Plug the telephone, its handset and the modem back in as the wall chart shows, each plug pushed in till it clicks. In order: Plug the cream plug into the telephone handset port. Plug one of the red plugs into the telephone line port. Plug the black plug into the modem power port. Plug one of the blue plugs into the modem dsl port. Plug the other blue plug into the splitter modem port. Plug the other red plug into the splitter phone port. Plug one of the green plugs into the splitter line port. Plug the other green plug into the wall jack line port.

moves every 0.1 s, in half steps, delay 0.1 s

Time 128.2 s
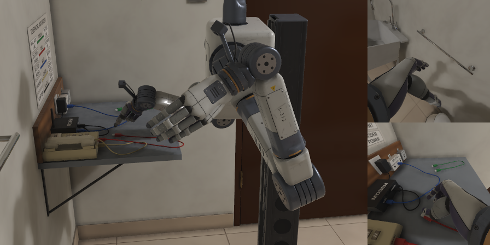C521 R433667697435576505507500600016t515525625i515568626m506544574r490541566l479539559e536658695 L489584483428557540543492590096t515512623i521394624m504394625r487393622l472396602e564632493

R534504460500504500500
R518504479
hold
hold
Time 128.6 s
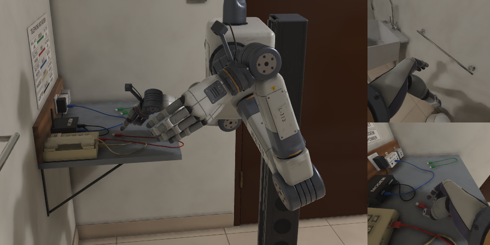C521 R439668690435576506509500600016t515525625i515568626m506544574r490541566l479539559e541660689 L489584483428557540544492590096t515512623i521394624m504394625r487393622l472396602e564632493

hold
R492518501
R483534504
R480538504e493500505
R483530504t500503499i500498499
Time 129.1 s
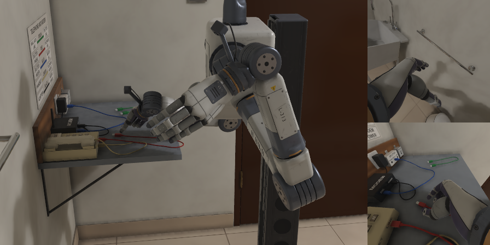C521 R437671691435576506509500600016t515525625i515568626m506544574r490541566l479539559e541660689 L489584483428557540544492590096t515512623i521394624m504394625r487393622l472396602e564632493

R486524504t501507499i501494499m500500499r500500499
R486520504t500501500i500499500m499500500r500499500
R490512502t500503499i500497499m500500499
Rt500498500i499501500m500500501r500500501
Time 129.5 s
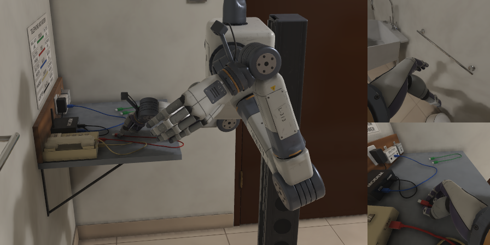C521 R434677691435576506509500600010t515530624i516564625m506544574r490540565l479539559e539660689 L489584483428557540544492590096t515512623i521394624m504394625r487393622l472396602e564632493

hold
Rt499502501i500498501
hold
Rt499503500i500496500
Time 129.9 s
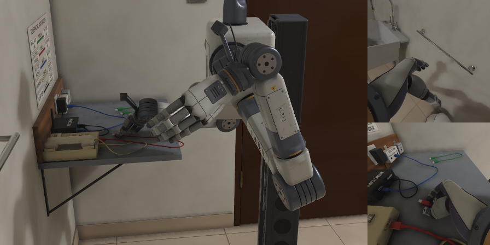C521 R433677692435576506509500600009t516530624i515564625m506544575r490540566l479539559e539660689 L489584483428557540544492590096t515512623i521394624m504394625r487393622l472396602e564632493

Rt499505500i500495500
Rt499505500i500495500
Rt499505500i501495500
Rt499503499i500497499
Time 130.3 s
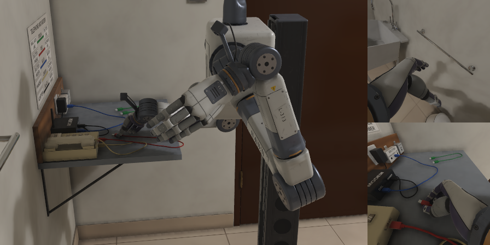C521 R433677691435576506509500600004t516533625i516559626m506544575r490540566l479539559e539660689 L489584483428557540544492590096t515512623i521394624m504394625r487393622l472396602e564632493

Rt499507497i501493497m500500498r500500498l500500499
Rt500512496i502490496m500500497r500500497l500500497
Rt500513496i502490496m500500497r500500497
Rm500500497r500500497l501500497
Rm500500497r500500497
